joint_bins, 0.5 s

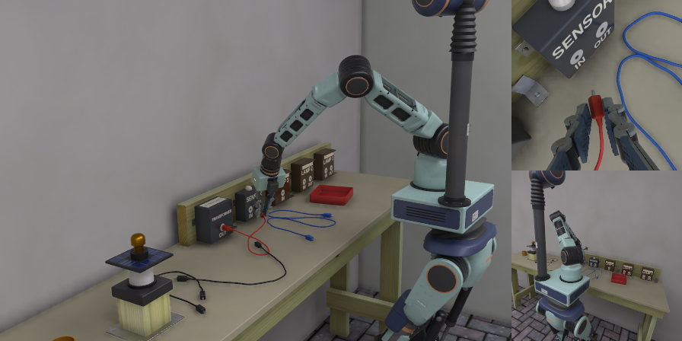R joints -66 50 -43 102 16 27 54, 547 218 67, 38 -23 -90, -49 -87 1, 18. Torso joints 375. Base. Camera -610 1681 704, 61 -75 -26, -78 -62 -3

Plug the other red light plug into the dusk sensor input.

172 97 170 160 105 74 55 0 128 128 128 128
